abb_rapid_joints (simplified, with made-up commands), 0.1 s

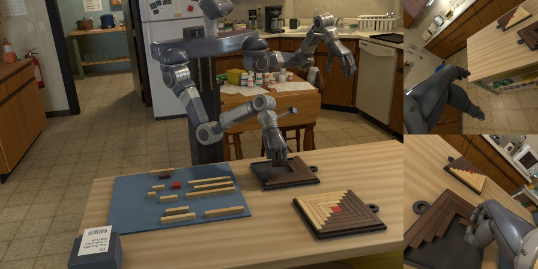R joints -18 45 -13 74 -15 -91 44, 603 -23 50, 1 5 -100, 95 -30 0, 4, tips 18 33 107, 19 59 108, 7 44 67, -10 41 60, -21 40 54. L joints 90 86 -46 101 88 -97 8, 393 433 284, 0 0 -100, -100 0 0, 96, tips 15 12 123, 21 -106 124, 4 -106 125, -13 -107 122, -28 -104 102. Torso joints 551. Base. Camera 1614 -761 696, -85 36 -38, 42 90 -8
T_ROB_R: MoveAbsJ [-17.5,45.4,-13.3,74.3,-14.6,-90.7,44.1], v10, fine, tool0;
T_ROB_R: g_MoveTo 4.0;
T_ROB_R: Set_thumb [17.7,32.7,106.6];
T_ROB_R: Set_index [18.8,59.1,108.4];
T_ROB_R: Set_middle [6.7,44.2,66.5];
T_ROB_R: Set_ring [-9.5,40.9,59.8];
T_ROB_R: Set_little [-21.3,40.3,54.0];
T_ROB_L: MoveAbsJ [89.9,86.2,-46.4,100.7,88.2,-97.0,8.3], v10, fine, tool0;
T_ROB_L: g_MoveTo 96.0;
T_ROB_L: Set_thumb [15.1,12.0,123.1];
T_ROB_L: Set_index [21.1,-105.7,124.2];
T_ROB_L: Set_middle [4.0,-106.2,125.3];
T_ROB_L: Set_ring [-12.5,-106.9,121.5];
T_ROB_L: Set_little [-28.1,-104.4,102.2];
Set_torso [550.7];
Set_base [0.0,0.0,0.0];

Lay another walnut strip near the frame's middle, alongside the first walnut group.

T_ROB_R: MoveAbsJ [-19.1,46.1,-13.6,72.5,-14.9,-90.1,45.9], v150, fine, tool0;
T_ROB_R: g_MoveTo 0.3;
T_ROB_R: Set_thumb [18.2,35.6,105.3];
T_ROB_R: Set_index [19.2,56.0,106.8];
T_ROB_R: Set_middle [6.7,44.3,66.6];
T_ROB_R: Set_ring [-9.7,41.1,59.9];
T_ROB_R: Set_little [-20.6,40.0,54.2];
T_ROB_L: MoveAbsJ [89.8,86.2,-46.4,100.8,88.2,-97.1,8.4], v10, fine, tool0;
Set_base [0.0,0.1,0.0];
